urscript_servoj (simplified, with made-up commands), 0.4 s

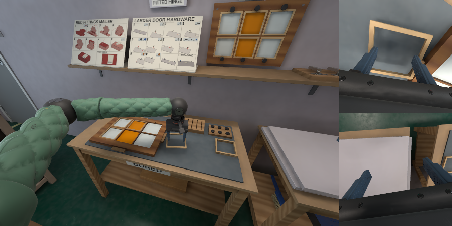R joints -59 85 81 126 101 -109 33, 485 -559 286, 0 0 -100, 0 100 0, 110. L joints 84 33 -90 114 83 -90 84, 665 22 66, 2 2 -100, -5 100 1, 73. Torso joints 446. Base. Head 6 32. Camera 148 5 566, 84 9 -54, 10 -99 0
right: servoj([-1.0239, 1.4887, 1.4177, 2.2002, 1.7687, -1.9075, 0.5838])
right: rq_move(0)
left: servoj([1.4731, 0.5830, -1.5677, 1.9956, 1.4476, -1.5662, 1.4611])
left: rq_move(87)
set_torso([0.446])
set_base([0.000, 0.000, 0.0000])
set_head([0.1033, 0.5590])

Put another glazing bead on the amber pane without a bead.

right: servoj([-1.0249, 1.4883, 1.4166, 2.1993, 1.7675, -1.9066, 0.5823])
left: servoj([1.4729, 0.7556, -1.5658, 2.0362, 1.4398, -1.5627, 1.2628])
left: rq_move(80)
set_base([0.000, 0.000, 0.0003])
